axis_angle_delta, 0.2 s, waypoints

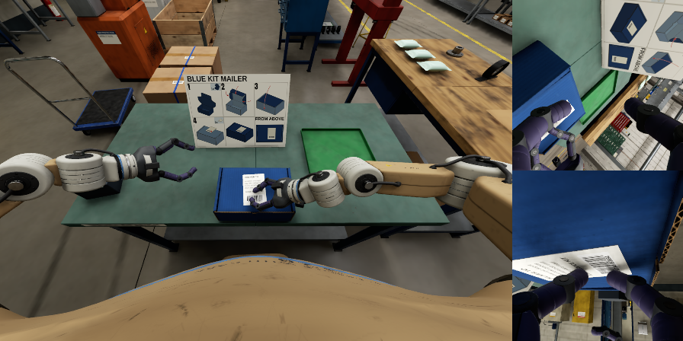R 325 -6 106, 27 69 -67, -94 34 -2, 17, tips 0 -17 146, 0 16 147. L 410 186 197, 51 -68 -53, 70 -2 71, 50, tips 0 33 146, 0 -33 147. Base. Head -2 56. Camera 86 -1 614, 55 -2 -83, -4 -100 0

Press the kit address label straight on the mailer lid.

right position: 0.7 -0.2 -0.3; rotation: -0.36 0.92 0.12 0.1; gripper: 1.6; thumb: 0.0 0.0 0.0; index: 0.0 0.1 0.0
left position: 0.0 0.0 0.0; gripper: 5.0; thumb: 0.0 0.0 0.1; index: 0.0 0.0 0.0
base: 0.0 0.0 0.0
